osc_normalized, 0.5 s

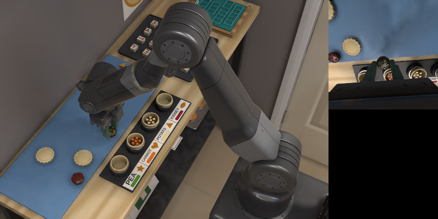R 545 28 77, 0 0 -100, -1 -100 0, 35. Base. Camera 13 663 1226, 29 -54 -79, -88 -48 0

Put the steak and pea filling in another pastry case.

[-0.378, 0.374, -0.002, 0.000, 0.000, 0.000, 0.39, 0.000, 0.000, 0.000]
